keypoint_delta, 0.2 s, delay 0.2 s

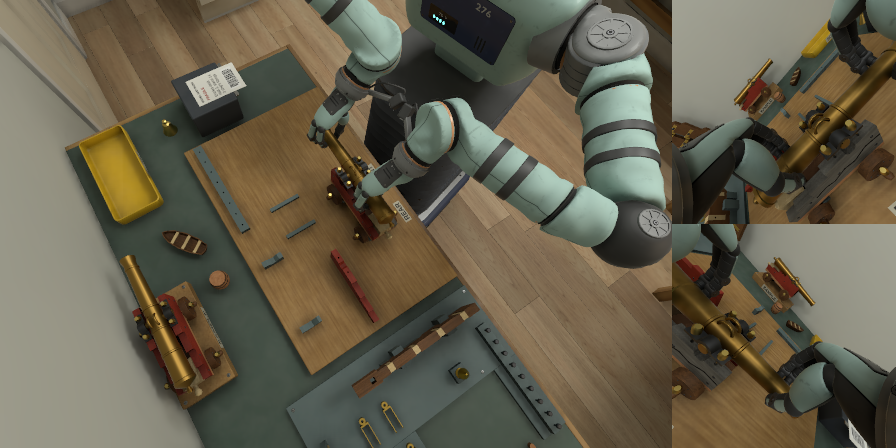R 11 648 402, 0 100 0, -84 0 -54, 17, tips 13 23 105, 18 53 105, 3 53 106. L 92 647 275, 1 100 0, 85 0 53, 26, tips 13 -18 105, 18 -57 106, 4 -58 105. Base. Camera 770, 4 95 32, 100 -4 0

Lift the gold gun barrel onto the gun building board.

R499493500488499491513499507t501512497i500494498m500495498 L500492501487500492513500508t501489497i500508498m500503499 B500500500
